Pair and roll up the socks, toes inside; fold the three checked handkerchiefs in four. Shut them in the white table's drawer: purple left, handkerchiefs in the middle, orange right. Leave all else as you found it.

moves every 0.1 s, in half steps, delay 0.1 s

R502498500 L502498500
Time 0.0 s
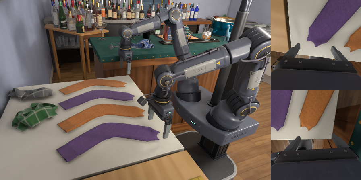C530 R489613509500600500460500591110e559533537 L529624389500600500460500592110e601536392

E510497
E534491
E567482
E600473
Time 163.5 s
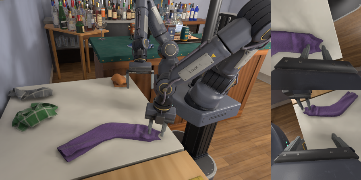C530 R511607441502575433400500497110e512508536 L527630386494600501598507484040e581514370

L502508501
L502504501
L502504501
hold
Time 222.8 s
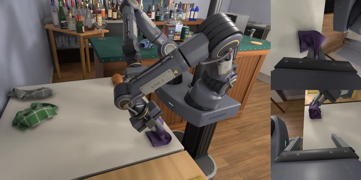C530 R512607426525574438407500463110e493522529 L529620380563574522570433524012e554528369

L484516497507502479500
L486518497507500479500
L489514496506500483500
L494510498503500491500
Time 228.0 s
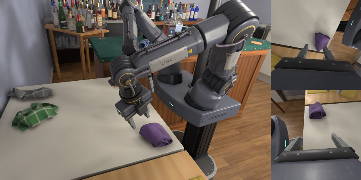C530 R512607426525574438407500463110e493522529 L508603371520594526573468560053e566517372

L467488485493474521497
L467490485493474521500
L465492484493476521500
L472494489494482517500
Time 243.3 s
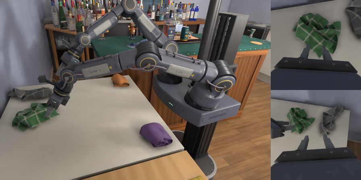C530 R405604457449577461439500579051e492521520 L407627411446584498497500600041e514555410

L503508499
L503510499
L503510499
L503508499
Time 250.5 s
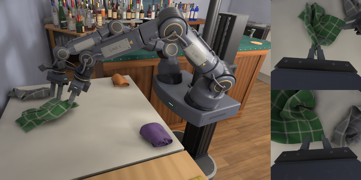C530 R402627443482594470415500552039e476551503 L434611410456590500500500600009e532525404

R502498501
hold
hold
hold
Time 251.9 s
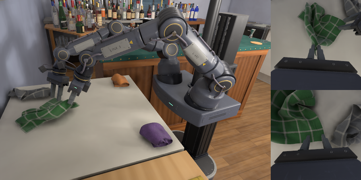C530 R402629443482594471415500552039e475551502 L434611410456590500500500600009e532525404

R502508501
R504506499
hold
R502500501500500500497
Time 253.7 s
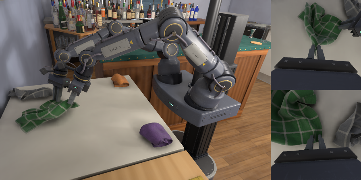C530 R403631443482594471415500552016e475552502 L434611410456590500500500600009e532525404

hold
R507500498500500500497
hold
R505500497500500500495
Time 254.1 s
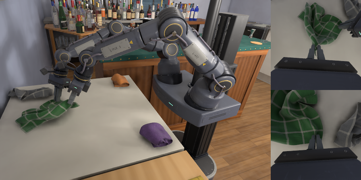C530 R404631442482594471415500552003e476551502 L434611410456590500500500600009e532525404

R505500497
R507500498
hold
hold
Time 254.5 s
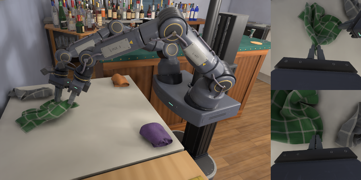C530 R405631442482594471415500553002e476550502 L434611410456590500500500600009e532525404

hold
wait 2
R506486502497502501500 L504494499500498500500
R511470504496506501500 L506490496499496502500
R519450506493510502500 L510482495499496504500
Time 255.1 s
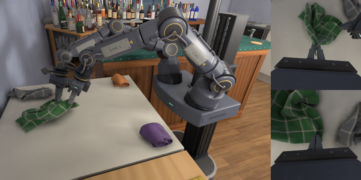C530 R406629442481593470416500554002e477547504 L435610410455590500499500600009e533524404

R523442506493512502500 L515480492499494504500
R526436504493514502500 L518476491501492504500
R528438503494514500500 L518474491501494503500
R530442504493512502500 L518472489501494503500
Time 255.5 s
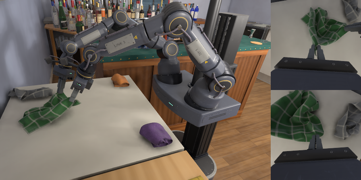C530 R411616443477592467422503562002e482535509 L438605408453588498494500600009e537520404

R530442504492512504500 L521470488501494504500
R534442501494510504500 L525466487501494504500
R537444498495510503500 L528464486501494504500
R537446496495510503500 L530462485503494503500
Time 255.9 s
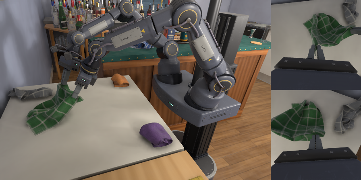C530 R417605443472589465426503567002e488526512 L442599406451587496490499600009e541516404

R538446494494510504500 L532460486503494503500
R540448494494510504500 L534460486503494505500
R540448494494510504500 L534460486501494504500e540476488
R542448495495510503500e537468515 L536458487501494503500
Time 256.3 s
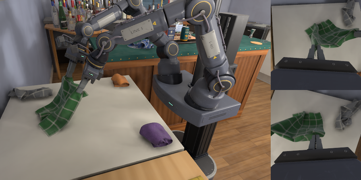C530 R426593442466587463432504573002e499515515 L449590402448585495485497599009e552509402

R542448495494510504500 L538456487503494503500
R543450498494510504500 L536456493503494505500
R542450499494510504500 L535456495503494505500
R544450502495508503500 L537458496501494503500
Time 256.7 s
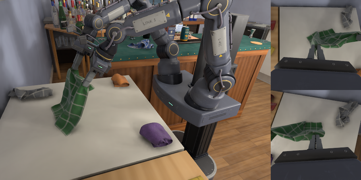C530 R433583441461584463437505577002e506509517 L456582401446584495482494598009e560505400

R544450502497506501500 L537458496501494503500
R544452506498506499500 L538458500501496503500
R546454507498506499500 L540458501499496502500
R546454507497506501500 L541458503499496502500
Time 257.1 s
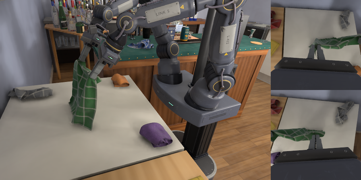C530 R442573442459583463441507580002e515504521 L464573400445583493478493597009e570501400

R548456508497506501500 L542458506501496503500
R547458510498506499500 L542460506502496501500
R549456510500506500500 L542458506502496501500
R549458510499506502500 L544456506501494503500
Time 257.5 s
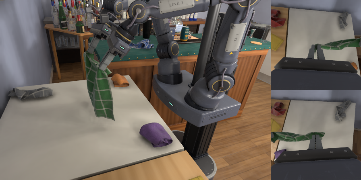C530 R454563444456582464445508583002e526500527 L474563401444582492475492596009e583498400

R547460511497506501500 L544458508
R539468511498506499500 L537468508500496500500
R527478507 L525478506500498500500
R514490503 L511488504
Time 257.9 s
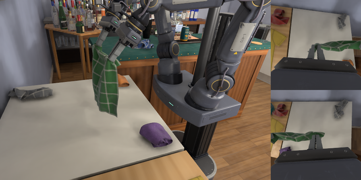C530 R461556446455582464448508585002e532499531 L481556402443582491472492596009e591497399

hold
R502498501
hold
hold
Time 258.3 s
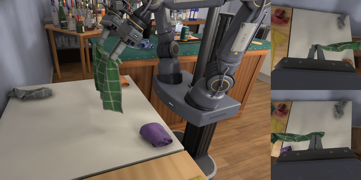C530 R462555446455582464448508585002e533499532 L481556403443582491472492596009e592497399

hold
hold
hold
hold
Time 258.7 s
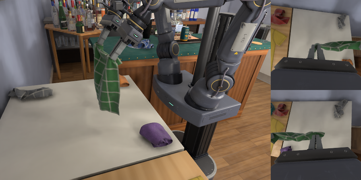C530 R462555446455582464448508585002e533499532 L481556403443582491472492596009e592497399

hold
hold
hold
hold
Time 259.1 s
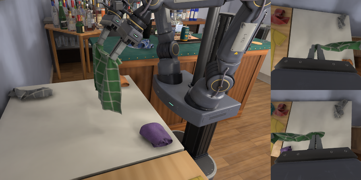C530 R462555446455582464448508585002e533499532 L481556403443582491472492596009e592497399

hold
hold
hold
hold
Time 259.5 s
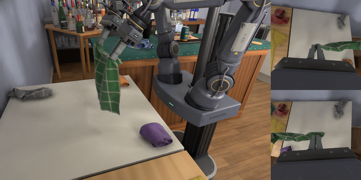C530 R462555446455582464448508585002e533499532 L481556403443582491472492596009e592497399

hold
hold
hold
hold
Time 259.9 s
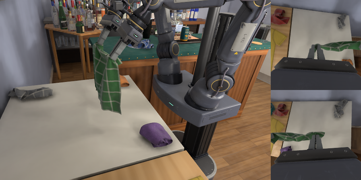C530 R462555446455582464448508585002e533499532 L481556403443582491472492596009e592497399

hold
hold
hold
hold
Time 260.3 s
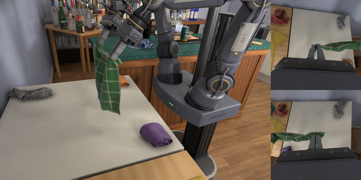C530 R462555446455582464448508585002e533499532 L481556403443582491472492596009e592497399

hold
hold
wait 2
R504500499 L504498499
R511500491 L511498491
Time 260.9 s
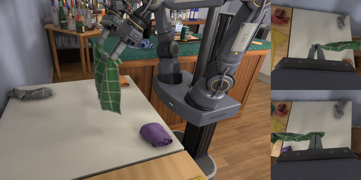C530 R462555446455582464448508585002e533499532 L481556403443582491472492596009e592497399

R519498481 L520498479500498500500
R529498472502500501500 L530500468501498498500
R533500465503502499500 L537500460499498496500
R537502460503502497500 L539502454
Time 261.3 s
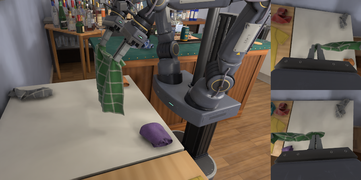C530 R468556440455582465449508585002e532498529 L487556396444583490471492595009e597498397

R535502459503500497500 L536502455499498496500
R535504459503500497500 L539504454499498496500
R535504459503500499500 L536504455499498496500
R535506459505500497500 L535508453499496496500
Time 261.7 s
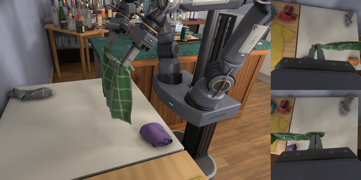C530 R474557432457584467449507586002e530498524 L494557387447584489470493595009e602498396

R531510458505500497500 L534510455498496493500
R525518464505502497500 L526516460498498493500
R518524470503502497500 L519522468500498494500
R510528478 L510530478
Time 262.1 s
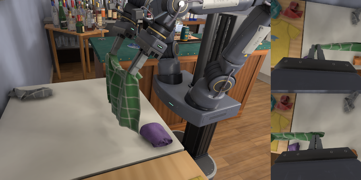C530 R480561423458586471450505586002e526499514 L500560377451586488467495594009e606499396

R502532488 L503532486
R499534491 L499532491
R496532492 L496532492
R492534493 L492534493
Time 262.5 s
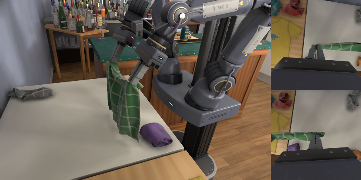C530 R480568420459586471450505586002e525500511 L500568374452587488467495594009e603499396

R487536494 L488536492
R476532490500500500500 L478532490
R467528487 L467528487
R461524485 L459524484
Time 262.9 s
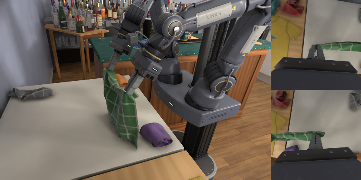C530 R476574418459586471450505586002e522501508 L496574372452587488467495594009e598498396

R461520483 L461520485
R459518484 L461518485
R459518484 L460518482
R461520485 L461520485
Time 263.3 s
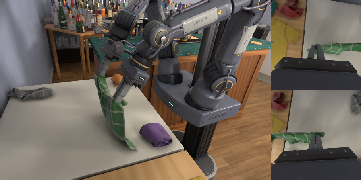C530 R466580413459586471450505586002e516505500 L486580367452587488467495594009e584500394

R463524485 L463524485
R465526486 L465526486
R465528484 L465528484
R465530484 L467530487
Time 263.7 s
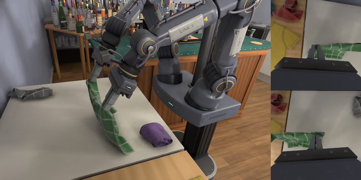C530 R457586410459586471450505586002e511509495 L478586364452587488467495594009e574502392

R467532487 L467532487
R468532487 L467530487
R468534487 L468532487
R470534488 L470534488
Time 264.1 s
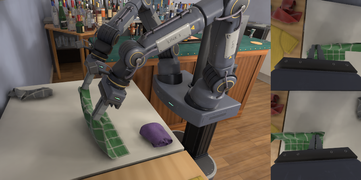C530 R450593407459587471450505586002e506514490 L470593361452587488467495594009e565506390

R472534489 L472534489
R474532489 L476532490
R475530492 L477530492
R477530492 L477530492
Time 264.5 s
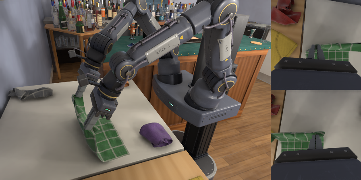C530 R444601404459587471450505586002e501520485 L464601358452587488467495594009e557511388

R481530494 L481530494
R487524496e482524490 L485522493
R492514497e485518495 L491514495
R496506499 L496506501
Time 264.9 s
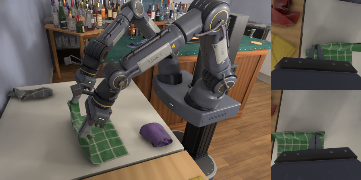C530 R440606402459586471450505586002e498524483 L460606356452587488467495594009e553515386

hold
hold
L502498501
R503498503 L504498501
R511494506503502499500 L511494504499500497500
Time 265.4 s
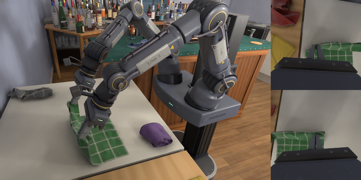C530 R440607402459586471450505586002e498524483 L460607356452587488467495594009e552515386

R519490506504502495500 L520490504499500496500
R530488510504504493500 L529486508503500492500
R538488513508504490500 L537488508504498489500
R542490512508504490500 L541492510503498486500
